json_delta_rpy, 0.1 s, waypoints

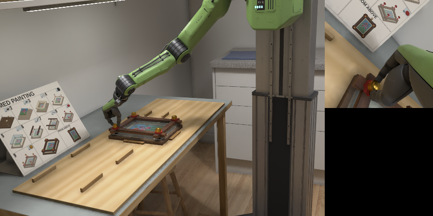R 355 -607 81, -25 -3 -97, 12 -99 0, 9, tips 15 30 124, 16 62 125, 7 45 62, -10 43 56. Base. Camera 1536 530 648, -77 -56 -30, -57 82 -7

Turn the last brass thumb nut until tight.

{"arm": {"position": {"x": 1.3, "y": 0.3, "z": -0.2}, "rotation": {"roll": 0.0, "pitch": -2.0, "yaw": -8.1}, "grip": 0.00, "thumb": {"thumb_x": 4.2, "thumb_y": 20.4, "thumb_z": -6.9}, "index": {"index_x": 2.0, "index_y": -19.0, "index_z": -7.0}, "middle": {"middle_x": 0.0, "middle_y": 0.1, "middle_z": 0.0}, "ring": {"ring_x": 0.0, "ring_y": 0.1, "ring_z": 0.0}}}
